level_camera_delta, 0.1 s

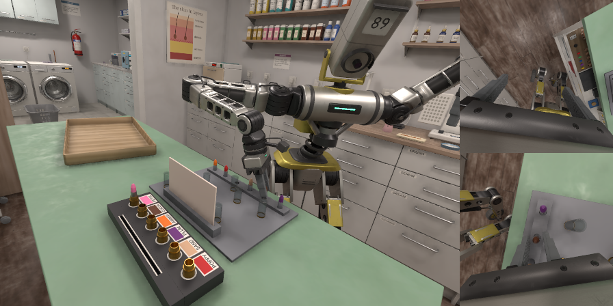R 138 351 606, 32 94 -12, -36 0 -93, 27. L 644 93 588, 0 100 0, -100 0 -6, 110. Base. Camera 398, 3 37 93, 100 -9 0

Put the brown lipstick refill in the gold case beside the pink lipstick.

R500504500500500500500 L500500500 B500500500
